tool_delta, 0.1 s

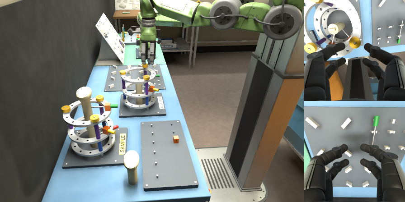R -36 490 1190, 0 100 0, 11 0 -99, 24, tips 18 -20 147, 18 20 146, -18 21 146, -18 -20 146. L -15 364 915, 0 100 -1, 10 1 99, 38, tips 18 27 147, 18 -27 147, -18 -27 146, -18 27 146. Base. Camera 564, 0 54 84, 100 0 0

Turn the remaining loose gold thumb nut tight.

R500500500500500500501t500500500i500500500m500500500r500500500 L500500503499500500501t500500500i500500500m500500500r500500500 B500500500
